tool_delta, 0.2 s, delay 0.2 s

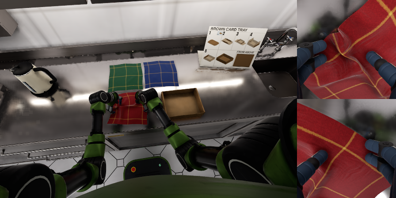R -42 853 415, 0 100 0, 68 -1 -73, 56, tips 0 -38 146, 12 36 147, -12 36 147. L -224 851 405, 0 100 -1, 58 0 82, 60, tips 0 39 146, 12 -38 147, -12 -38 147. Base. Camera 873, 0 88 48, 100 0 0

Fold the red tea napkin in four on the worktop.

R500500502500500500501t500500500i500500500m500501500 L500500504500500500501t500500500i500500500m500500500 B500500500
